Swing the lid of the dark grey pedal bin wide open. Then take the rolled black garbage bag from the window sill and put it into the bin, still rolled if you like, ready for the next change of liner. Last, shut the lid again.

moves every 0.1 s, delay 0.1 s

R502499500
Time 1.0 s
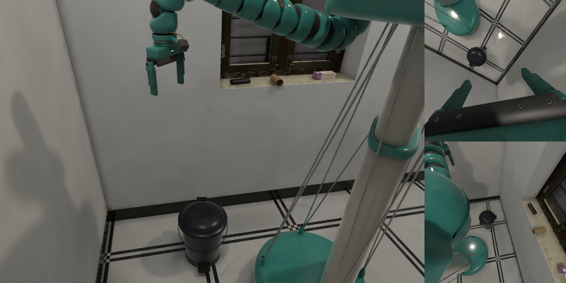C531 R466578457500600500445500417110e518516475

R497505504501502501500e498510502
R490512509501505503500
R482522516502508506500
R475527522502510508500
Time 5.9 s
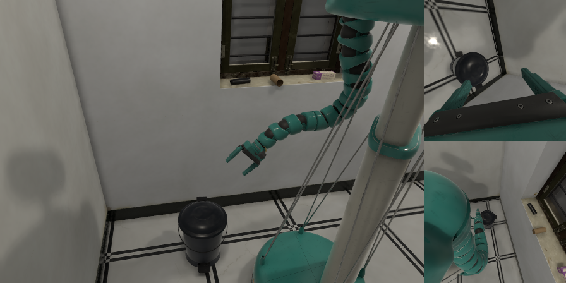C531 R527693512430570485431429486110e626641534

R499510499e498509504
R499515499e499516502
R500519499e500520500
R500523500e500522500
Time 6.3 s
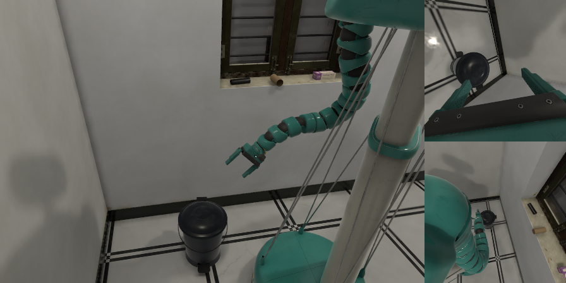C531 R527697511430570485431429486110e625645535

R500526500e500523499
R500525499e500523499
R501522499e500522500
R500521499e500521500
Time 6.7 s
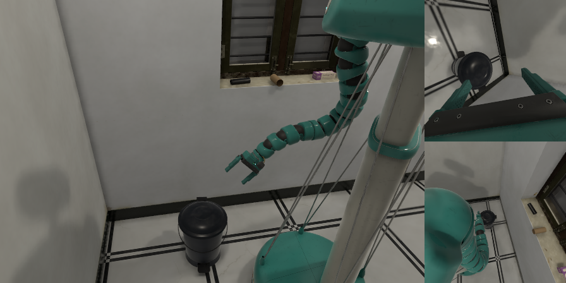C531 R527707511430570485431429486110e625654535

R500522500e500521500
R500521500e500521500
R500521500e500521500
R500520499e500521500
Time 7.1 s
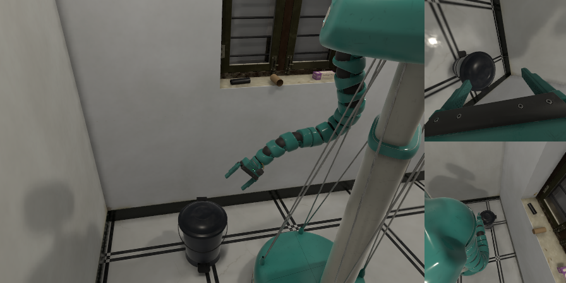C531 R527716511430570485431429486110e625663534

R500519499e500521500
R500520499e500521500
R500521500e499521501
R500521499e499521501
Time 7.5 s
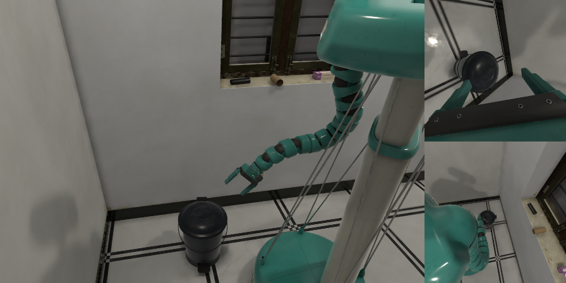C531 R527725511430570485431429486110e625672534

R500521499e500521500
R500520499e500521500
R500520500e500521500
R500521500e500521500
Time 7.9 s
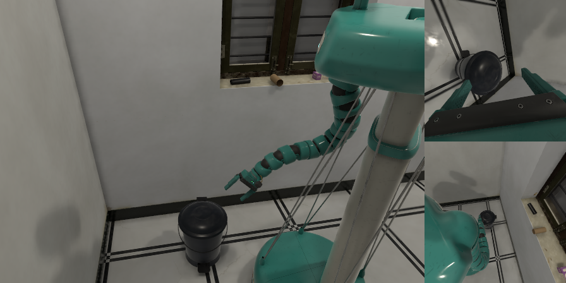C531 R527734511430570485431429486110e625681535

R500520500e500521500
R500521499e499521500
R500520499e499520500
R500519499e499519500
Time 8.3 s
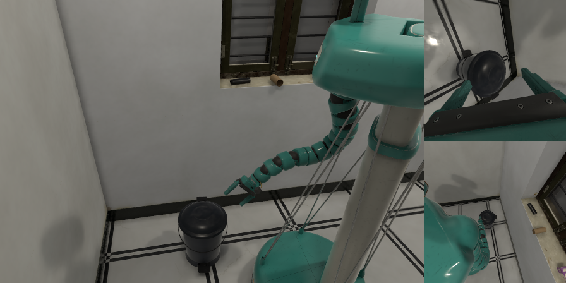C531 R527743511430570485431429486110e625689535

R500518500e500519500
R500516500e500519501
R500512500e500517501
R500507499e500510501
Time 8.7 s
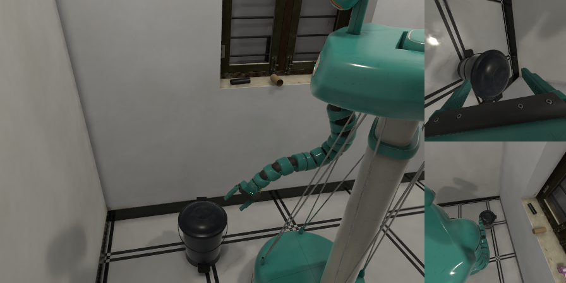C531 R527750511430570485431429486110e625697535

Re499504500
hold
hold
R498510501500501503494
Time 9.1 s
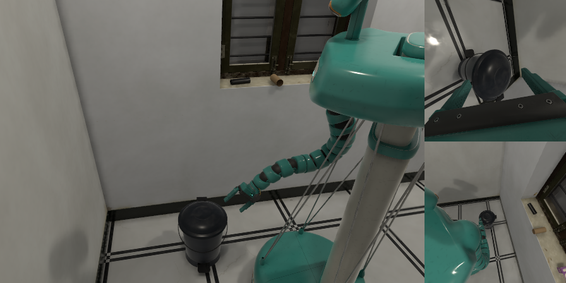C531 R527752511430570485431429486110e625700535

R498523502500503506483
R498536503499506509500
R498541503499507511471
R500543503500507511500
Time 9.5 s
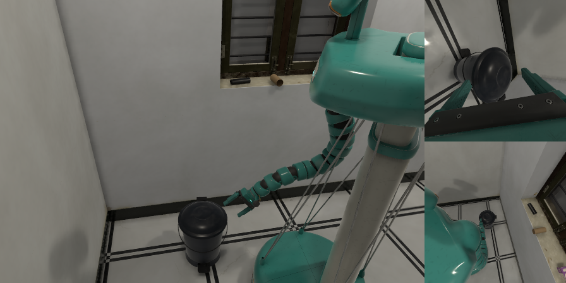C531 R526762512423563489438422490100e627704530

R501539503500506510500
R499536502499505510492
R498531502499505509500
R498528503500504507500
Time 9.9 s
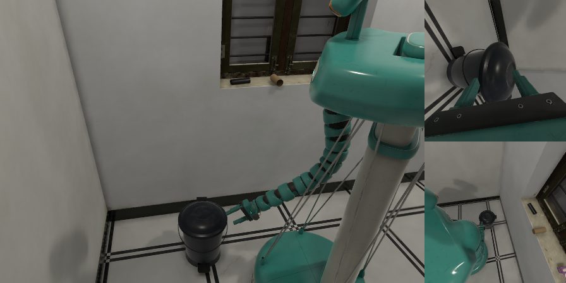C531 R525778514414550495450414496073e626712520

R495524502500504506500
R493521504500503504500
R487516505499502503500
R485511506500501501497
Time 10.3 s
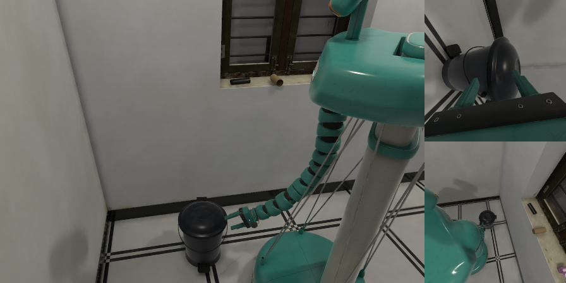C531 R523788515410543499457410499073e617716517

R484505505
R488498503500500499497
R494492501
R499487500
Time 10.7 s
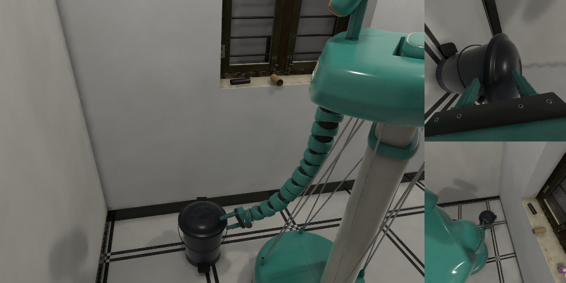C531 R517788517409542499458409499070e607716518

R501484500
R500480499
R500481499
R499486499
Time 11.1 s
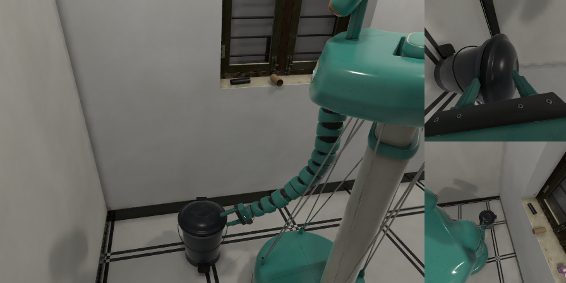C531 R517782517410543499457410500070e614715518

hold
hold
hold
hold
R497492503497501499500
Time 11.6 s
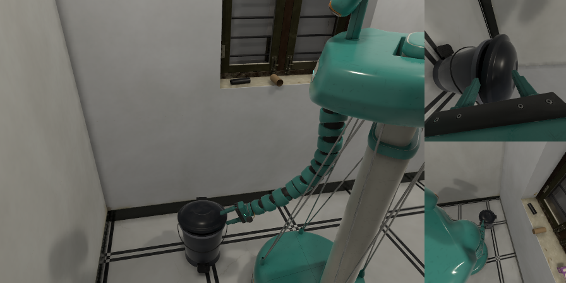C531 R517779517410543499457410500070e616715518

R495484506492503498500
R492475510488504496500
R490470513485505495500
R489467516484507494500
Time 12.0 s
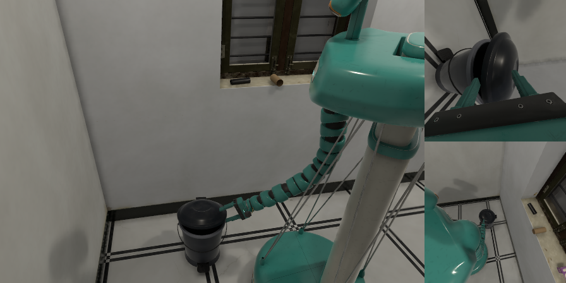C531 R516774519411546498454412510070e619713521

R492468518484508493500
R494468520485509493500
R494468523485510494500e497486521
R494470525485511494500
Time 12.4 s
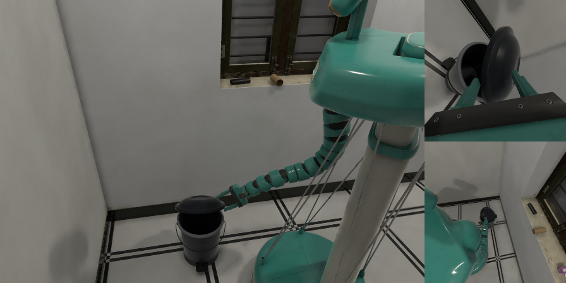C531 R513761527416555496448422535070e619707531

R495473528486512493500
R496475530487512494500
R496478532487513494500
R496480533488514494500
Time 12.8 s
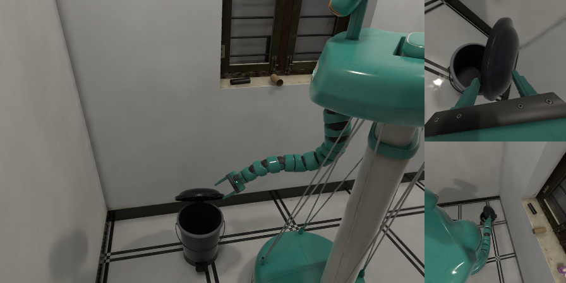C531 R511749537421562497448437558070e616702537

R496482535488514494500
R499486534489514495500e488494508
R502490532490514495500e490495507
R506496526491513495500e494497503
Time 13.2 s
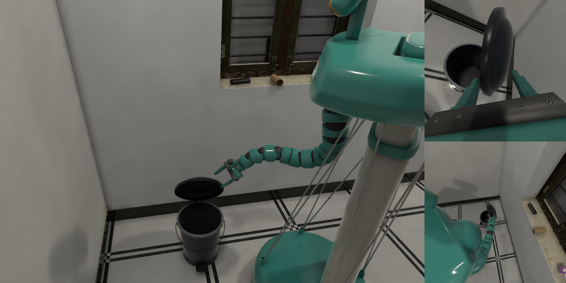C531 R510742551427568500457453577070e611699540

R508498521492512496500
R509501518493511497500
R506501517493510497500
R503502516494509497500
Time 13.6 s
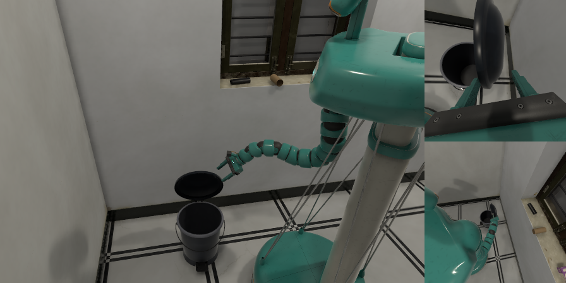C531 R513741561431572503469466589070e610698541

R501501515495508497500
R500501514495507498500
R499500514496507498500
R499501513496506498500
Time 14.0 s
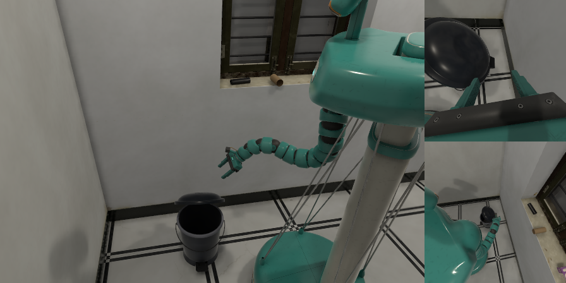C531 R513742567434575505478475594070e606698542

R500499512497505498500
R507490507498503499500e503496506
R513479501e511494504
R515468501500498501500
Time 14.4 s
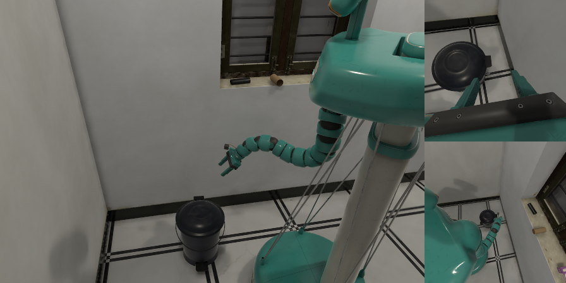C531 R514741572437577506485480597070e604697544

R512461504500495502500
R499455513499492504500
R486455520499489505500
R480451525499488508500e480482540
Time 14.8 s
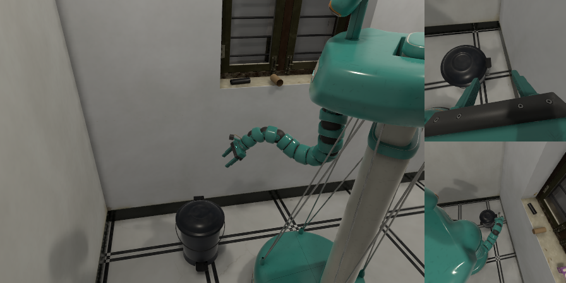C531 R518726575434575502480480596070e607692548

R482449524498490509500e483482539
R488447522496494510500e487484531
R493445518495497511500e490486524
R498442515494499512500e494487518
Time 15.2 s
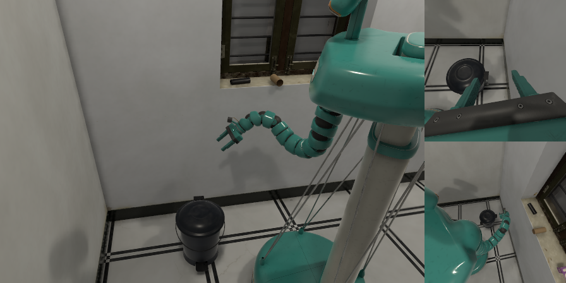C531 R511705585426567490469480593070e600685562

R502442511493501512497e495487514
R506442509494502511500e502486515
R509442506495502510500e511484522
R512442503499500509500e518481528
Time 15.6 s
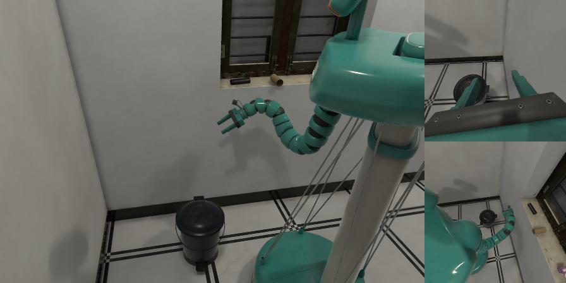C531 R512681590416552485473484595070e598680569

R514443500503497508500e520478529
R516444498508495508500e522474530
R518445499512494507500e523470531
R520448506515494505500e520468532
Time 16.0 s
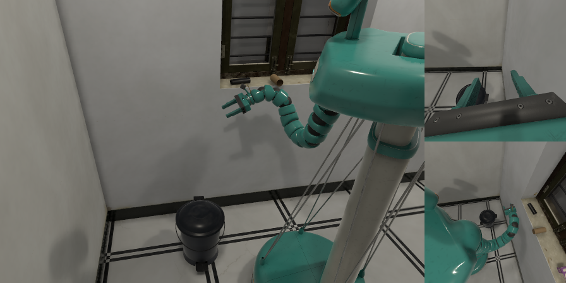C531 R517657591411543485473477594067e606670581

R522452516515496504500e524464534
R524460529512500502500e525465533
R525468538508503499500e525467530
R526475543503506497500e528466529
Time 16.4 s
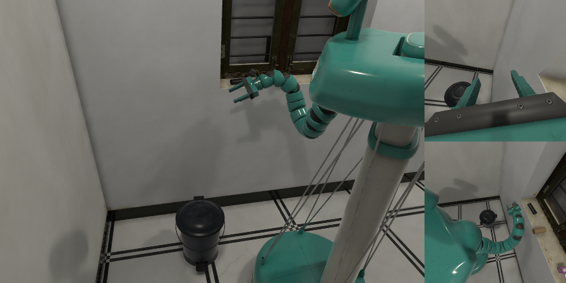C531 R527638598409541489470458586067e616656595

R526479546500508496500e528467527
R526480548497509495500
R524482548495510494500
R522482549493510493500
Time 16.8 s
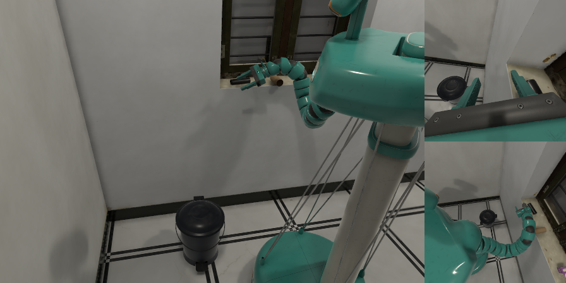C531 R537629618411546498476459588067e626642606

R520483549490511492500
R516484546488510492500e507457519
R513487540487509493500e502461513
R510489531488508495500
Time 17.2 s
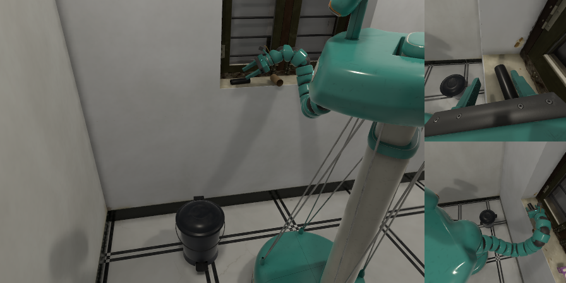C531 R545622638417555502484473595067e628628616

R506493520491505496500
R501499508
hold
hold
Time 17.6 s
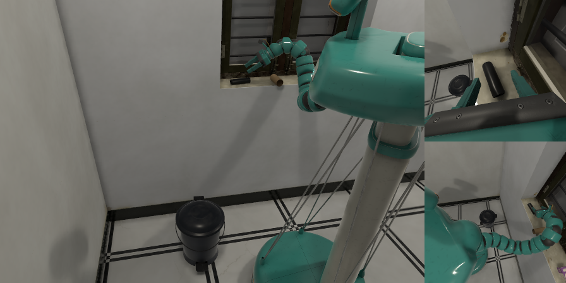C531 R549619648420560500490487599067e626619619

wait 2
R500499499
hold
R501498499
hold
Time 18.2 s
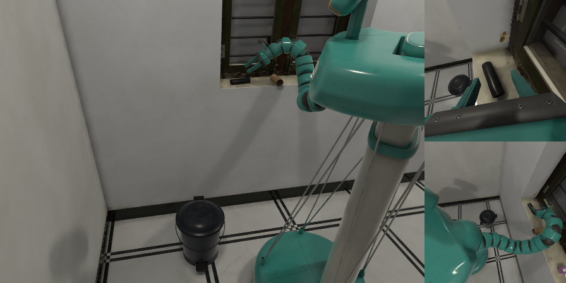C531 R548619648420560501490486599067e626619619

hold
hold
R496502491503498499500
R492505482506495499503
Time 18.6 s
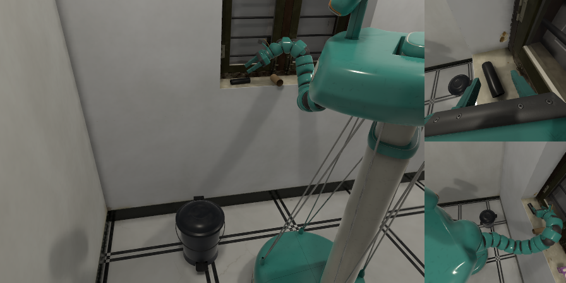C531 R548619648420560501490486599067e626619619

R488509473510491499500
R486512468512489499506e501510486
R484514463514487499500
R483513462514487499500
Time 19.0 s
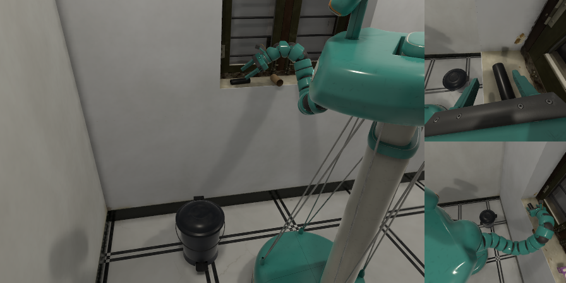C531 R543624636421562500478471593073e626623616

R484515462514487500500
R484516462514486501505
R483516462514486501500
R483518462513486501503
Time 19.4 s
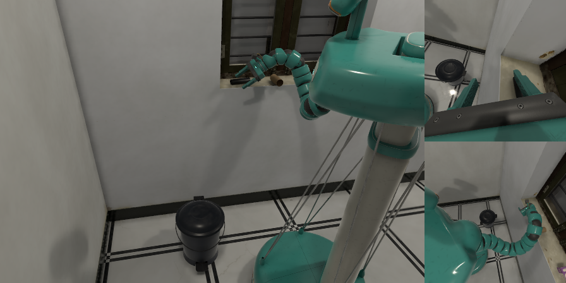C531 R536631621421562498461453579078e624628610

R482522461512485502500
R481525461511485502504
R479529461511485502500
R478532461510485503503e490526480
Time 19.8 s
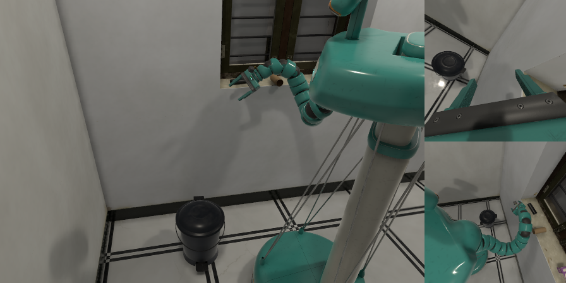C531 R528641605421561492448440560085e620637604

R479536463509485503500
R480538464508486502504
R480539466508487503500
R481540467508488503503
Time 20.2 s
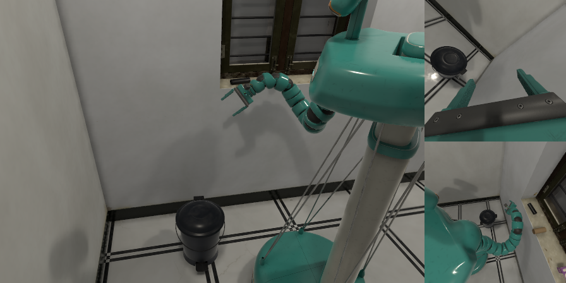C531 R519656590421559484440431540092e615649596

R482541467508489503500
R482541468508489502504e493523479
R484542467509490502500e493521479
R485541467509490503504e495521479
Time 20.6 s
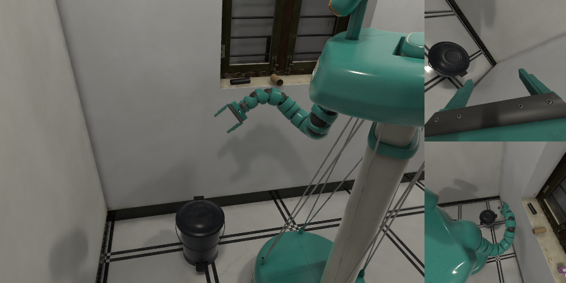C531 R511674576422559477437425521099e610660586

R488543467509491502500e497520479
R490542467510491502504
R492542465511492502500
R494541464511492502503
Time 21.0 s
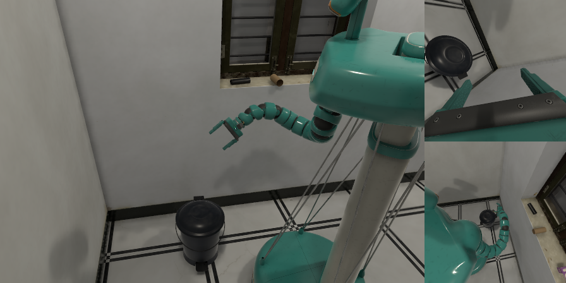C531 R506692562423559475438421502107e609669578

R497540463510493502500
R501540462509494501500e503512483
R505538461509494501500
R509537461508495501500
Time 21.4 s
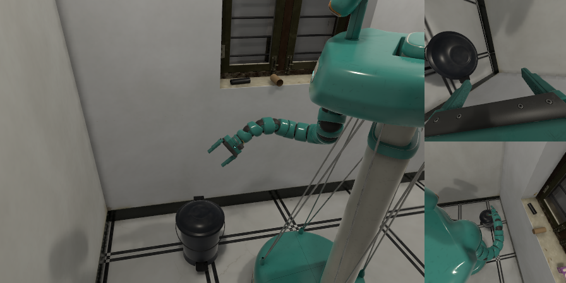C531 R505709547425561476441421485110e609675569

R513536461506496501500
R517534460505498500500
R523532461504500499500
R527530462502501497500
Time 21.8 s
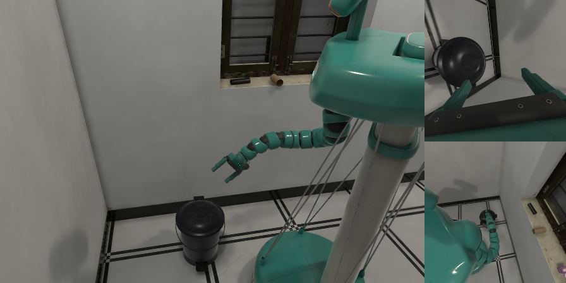C531 R511724531425562478443422475110e612683560

R530527465500503494500e522521464
R530524469498506492500e521517464
R524516478497507493500
R518512487497505494500
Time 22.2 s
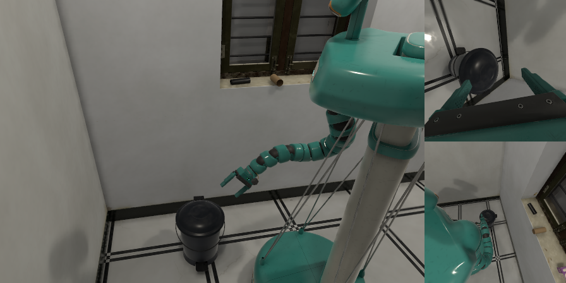C531 R523735517429568482435427479110e622692544

R509505494498502496500
R502501497
hold
hold
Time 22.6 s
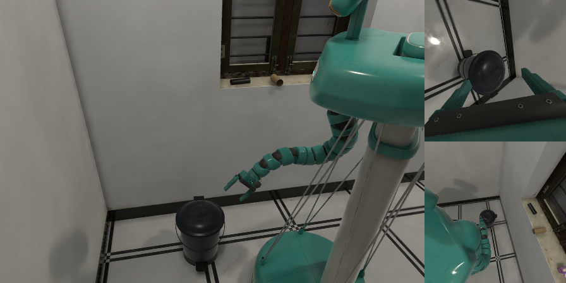C531 R527737515432571483431429483110e625694539

hold
hold
hold
R500500499
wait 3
R499502499
R500509499e500509499
R500517499e501517499
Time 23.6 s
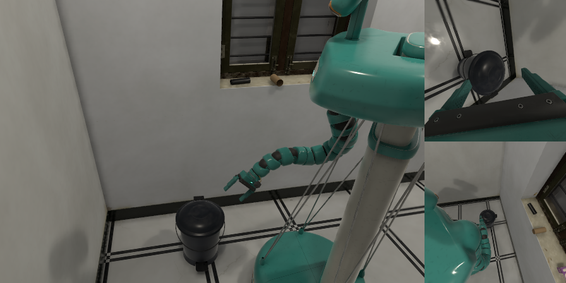C531 R527737515432571482431429483110e625694539

R500523500e501523499
R499526500e500524500
R500526500e501524500
R500523500e501523500
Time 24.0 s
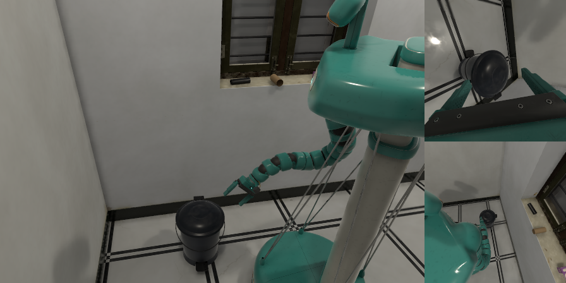C531 R527746515432571482431429483110e625703539

R500520500e501522500
R500514499e500519501
R500506499e500510501
Re500502500
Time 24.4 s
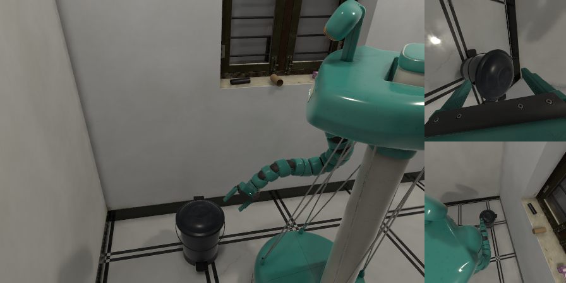C531 R527755515432571482431429483110e625712539

hold
hold
hold
R500502500500500501493
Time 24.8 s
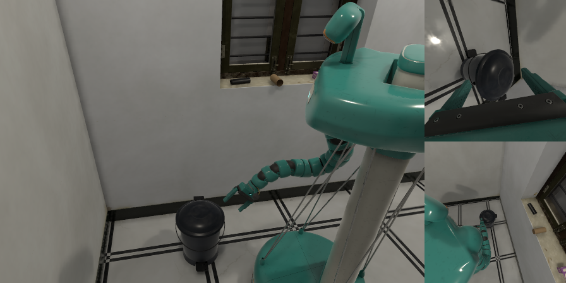C531 R527755515432571482431429483110e625712539

R499509501500502504500
R498518502499503508480
R497528503499505512500
R497535504499506515486
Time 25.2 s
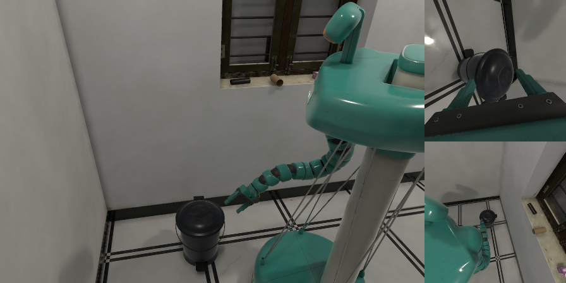C531 R526760515426565484437424486090e627715537

R499538504498507517500
R499537504498507517488
R499535503498506515500
R499532503499506514500
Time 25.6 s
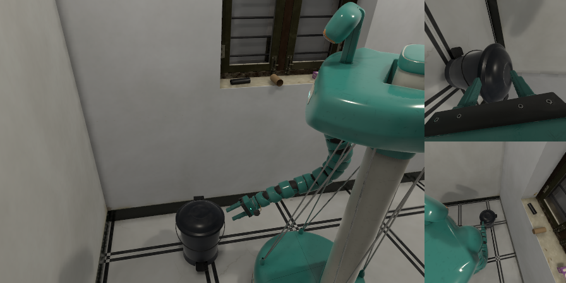C531 R525775517412546490455411493064e633724530

R499529503499505512491
R496526503499505511500
R492522504499504509500
R490518504499503506500
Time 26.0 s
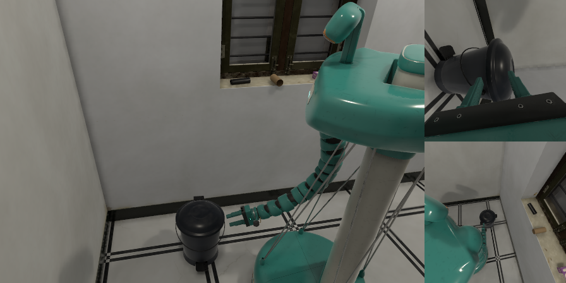C531 R523787519405529495471404498055e628731526

R486511504
R485505504
R485498504
R492495503
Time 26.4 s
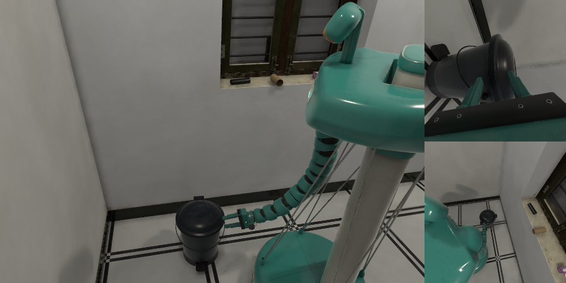C531 R517791520403525497475403499055e618734525

R497490501500500500500
R500486499499500502500
R501484499498501505500
R502485500497501507500
